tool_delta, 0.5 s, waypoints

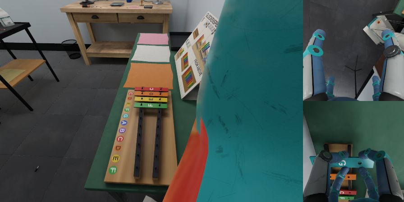R 377 369 255, 1 100 1, -69 0 72, 31, tips 0 -22 122, 22 0 121, 0 22 121, -22 0 122. L -490 -85 -111, 1 100 0, 50 -1 87, 126, tips 0 73 123, 73 0 123, 0 -73 123, -73 0 123. Base. Head -60 45. Camera 424, 0 71 71, 100 0 0

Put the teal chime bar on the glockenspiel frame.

R594671463500500503485t500518491i476500487m500477488r525500486 L500500500 B500500500 E500500
